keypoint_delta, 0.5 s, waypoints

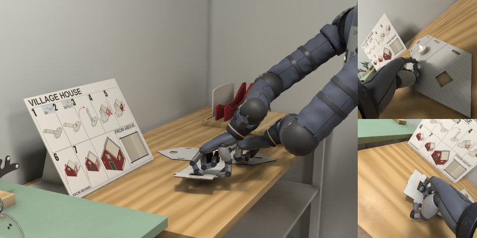R 92 482 1345, -4 99 -15, -97 0 24, 22, tips 17 23 106, 16 75 107, 6 45 63, -10 42 56, -22 42 51. L 204 529 1588, -28 96 8, 92 30 -27, 0, tips 33 -78 95, 29 -111 121, 5 -40 64, -10 -38 59, -22 -37 55. Base. Camera 520, 0 23 97, 100 0 0

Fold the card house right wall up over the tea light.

R513440563468473424497473417t500507498i501493498m500500500r500500500l500500500 L499508501507501494507502495t500500500i498520505m500500500r500500501l500500500 B500500500
